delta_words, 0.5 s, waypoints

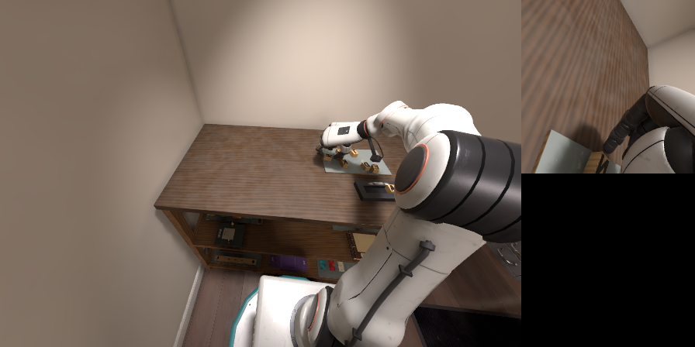R 309 505 606, 15 91 38, -93 0 36, 23, tips 21 36 176, 21 98 178, 9 62 105, -14 57 94, -31 55 85. Base. Camera 546, 0 72 69, 100 0 0

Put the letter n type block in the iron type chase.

R down 3 tipaway 0 close 6t501504500i500495500m500500500r500500500l500500500 B500500500
